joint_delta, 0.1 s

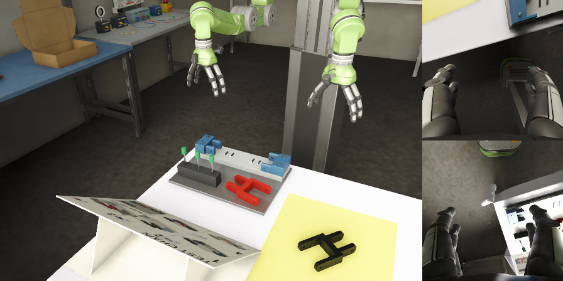R joints -14 2 82 26 126 140 50, 544 -81 218, 0 0 -100, 0 100 0, 126, tips 18 -74 147, 18 74 147, -18 74 147, -18 -74 147. L joints 27 -35 95 56 68 -157 131, 402 358 218, 0 0 -100, 0 -100 0, 126, tips 18 74 147, 18 -74 147, -18 -74 147, -18 74 147. Torso joints 752. Base. Camera 1331 804 701, -57 -63 -52, -72 69 -4

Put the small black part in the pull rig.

R500502499498499501500500 L500501501497501499500500
